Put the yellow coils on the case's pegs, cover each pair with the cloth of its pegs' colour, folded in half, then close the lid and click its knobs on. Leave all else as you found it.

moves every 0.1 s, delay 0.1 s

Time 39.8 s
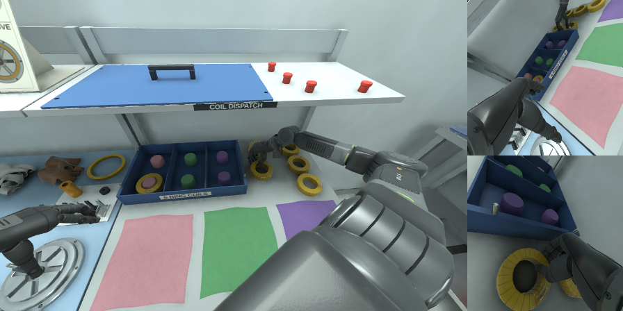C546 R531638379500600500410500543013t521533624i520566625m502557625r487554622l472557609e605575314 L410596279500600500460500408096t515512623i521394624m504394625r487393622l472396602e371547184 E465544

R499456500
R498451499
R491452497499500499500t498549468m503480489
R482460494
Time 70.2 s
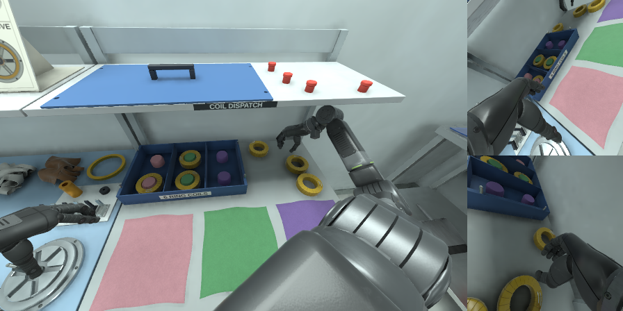C546 R567623385500600500416500555036t515521624i521572625m504572625r488572622l473574609e602596302 L409596279500600500460500408096t515512623i521394624m504394625r487393622l472396602e371547185 E465544

R520527498
R512528499
R506525499
R501522499500501500500
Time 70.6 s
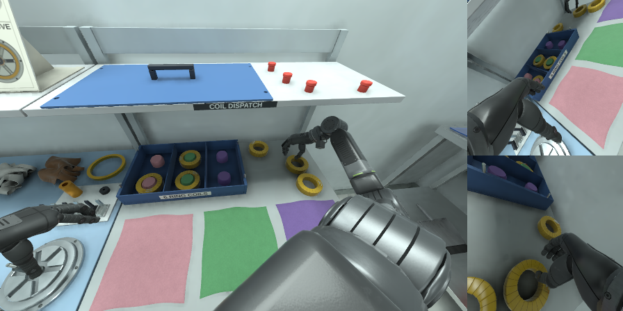C546 R573634385500600500417500555036t515521624i521572625m504572625r488573622l473574609e601599299 L409596279500600500460500408096t515512623i521394624m504394625r487393622l472396602e371547185 E465544

R500517500
R499513500
R499509500
R499505500
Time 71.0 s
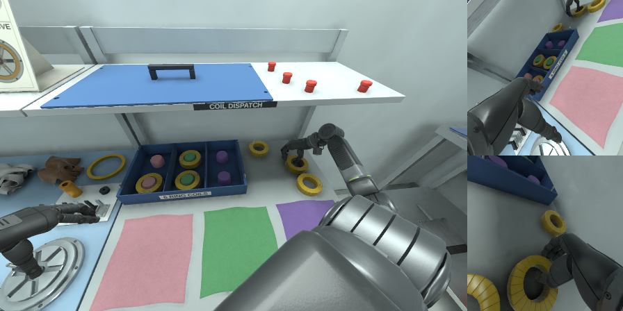C546 R573640385500600500417500556036t515521624i521572625m504572625r488573622l473574609e600602298 L410596279500600500460500408096t515512623i521394624m504394625r487393622l472396602e371547185 E465544

hold
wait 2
Rt500507500i500495500m500495500r500495500l500495500
Rt500512500i500489500m500489500r500489500l500489500
Rt500513500i500488500m500488500r500488500l500488500
